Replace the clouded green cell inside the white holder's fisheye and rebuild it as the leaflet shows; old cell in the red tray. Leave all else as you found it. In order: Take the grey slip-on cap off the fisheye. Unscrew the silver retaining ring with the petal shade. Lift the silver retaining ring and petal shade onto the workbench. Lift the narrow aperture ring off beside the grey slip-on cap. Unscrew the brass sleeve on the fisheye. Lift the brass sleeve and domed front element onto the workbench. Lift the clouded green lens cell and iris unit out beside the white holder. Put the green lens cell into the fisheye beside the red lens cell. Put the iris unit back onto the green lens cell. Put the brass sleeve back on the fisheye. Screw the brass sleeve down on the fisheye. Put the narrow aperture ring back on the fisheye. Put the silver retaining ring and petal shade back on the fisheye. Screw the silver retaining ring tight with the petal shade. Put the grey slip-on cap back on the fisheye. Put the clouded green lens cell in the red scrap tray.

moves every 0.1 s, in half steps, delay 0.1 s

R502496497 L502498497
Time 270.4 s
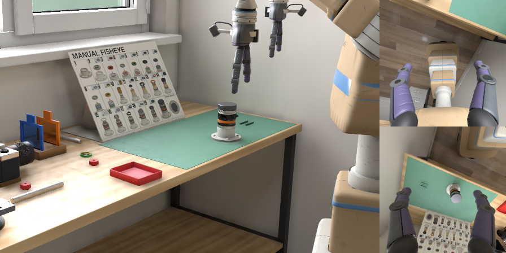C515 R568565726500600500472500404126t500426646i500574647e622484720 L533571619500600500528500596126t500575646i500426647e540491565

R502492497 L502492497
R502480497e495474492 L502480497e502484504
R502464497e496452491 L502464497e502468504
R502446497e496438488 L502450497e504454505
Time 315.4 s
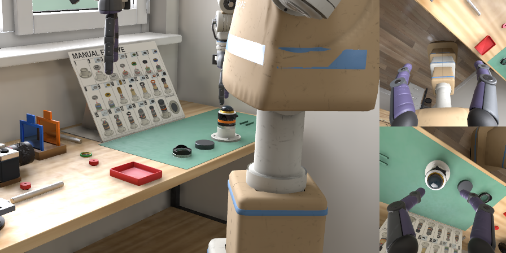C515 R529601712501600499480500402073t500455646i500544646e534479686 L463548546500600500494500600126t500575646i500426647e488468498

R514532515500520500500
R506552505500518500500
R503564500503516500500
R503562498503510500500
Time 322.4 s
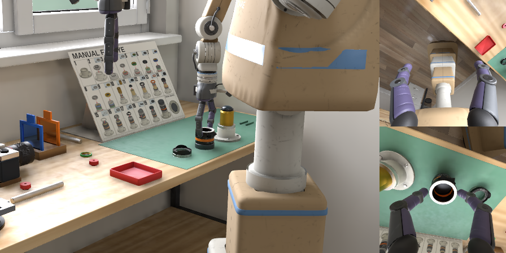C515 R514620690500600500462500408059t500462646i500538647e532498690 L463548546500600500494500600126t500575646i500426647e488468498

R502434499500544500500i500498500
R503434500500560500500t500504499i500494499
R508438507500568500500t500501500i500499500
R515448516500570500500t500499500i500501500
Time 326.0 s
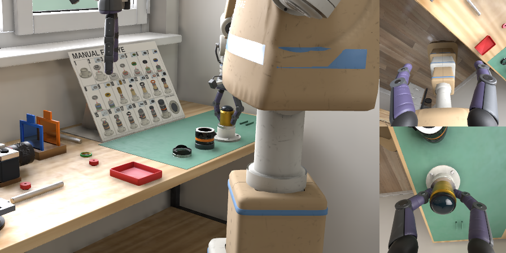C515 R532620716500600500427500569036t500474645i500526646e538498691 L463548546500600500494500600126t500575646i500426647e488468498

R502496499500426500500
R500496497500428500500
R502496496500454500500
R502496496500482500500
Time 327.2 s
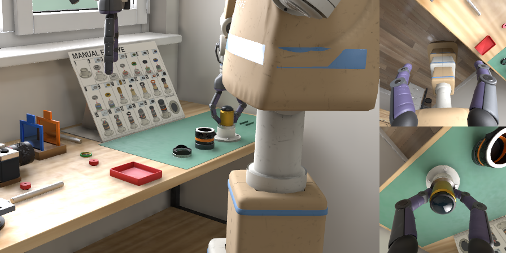C515 R531620716500600500407500463037t500473645i500527646e536497691 L463548546500600500494500600126t500575646i500426647e488468498

R502496499500388500500t500512497i500482495
R502496499501386502500t500511497i500483495
R500496497501386502500t500510498i500484496
R500496497500388500500
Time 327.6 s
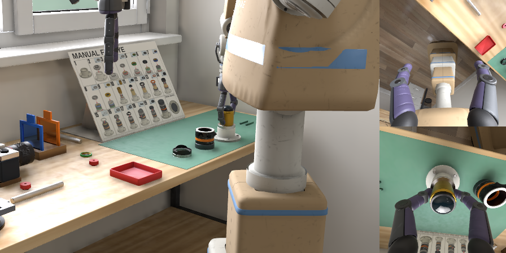C515 R531620716500600500463500407038t500473646i500527646e535497690 L463548546500600500494500600126t500575646i500426647e488468498

R500496497500386500500i500485496
R502498496500384500500t500510498
R502498496500388500500
R502496496500386500500i500486496
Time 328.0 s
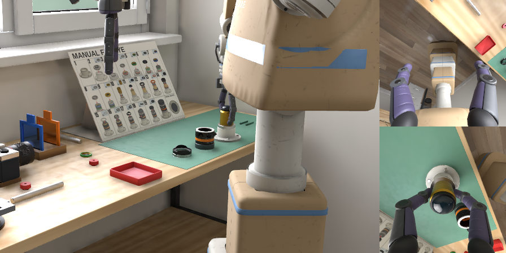C515 R531620715500600500541500409038t500473646i500527646e534497690 L463548546500600500494500600126t500575646i500426647e488468498

R503496498500386500500
R503498498500386500500
R503498498500386500500t500509497
R505498496500386500500
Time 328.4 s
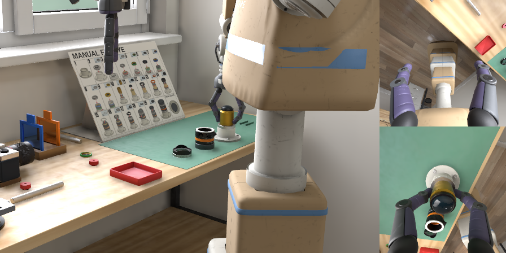C515 R531620715501600500595499468038t500473646i500527646e532497690 L463548546500600500494500600126t500575646i500426647e488468498

R505496496500388500500
R503496498500388500500
R504496499498386501500
R504496499498386501500
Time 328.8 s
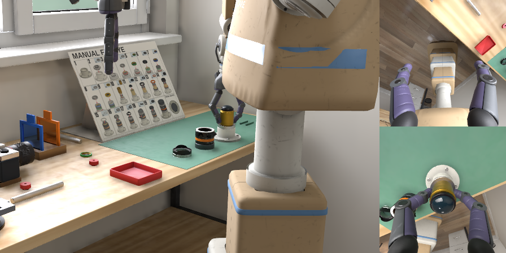C515 R532620715501600500589499546038t500472646i500527646e531497690 L463548546500600500494500600126t500575646i500426647e488468498

R504496499500392500500t500507499i500490498
R503496498500432500500t500502499i500497499
Rt500499500i500501500
Rt500497500i500503500
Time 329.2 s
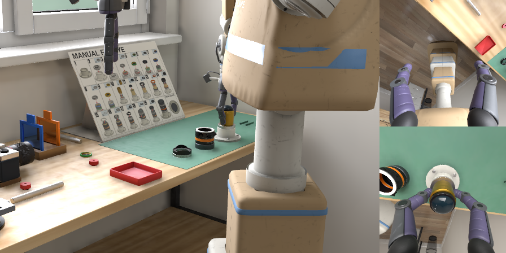C515 R532619715501600500547500589040t500472646i500528647e529497690 L463548546500600500494500600126t500575646i500426647e488468498

R503496498501510502500t500497500i500503500
R502496499501548502500
R502496499500590500500i500502500
R502498499500612500500t500499500
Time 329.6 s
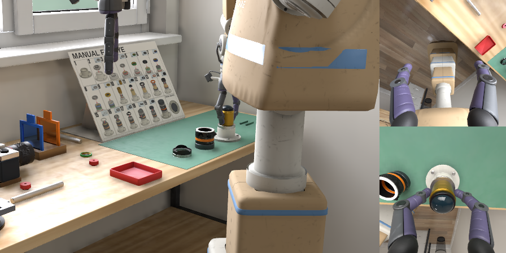C515 R532619715500600500565500576046t500468646i500531647e530497690 L463548546500600500494500600126t500575646i500426647e488468498

R502498499502616499500
R502496499502616499500
R502496499500618500500
R502496499501616502500
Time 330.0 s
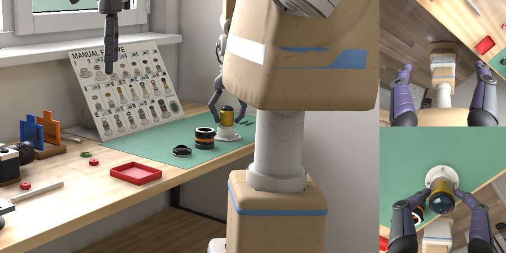C515 R532620715500600500600500504047t500468646i500532647e531497690 L463548546500600500494500600126t500575646i500426647e488468498

R500496497501616502500
R503496498502616499500
R502496499500618500500
R502498499500614500500
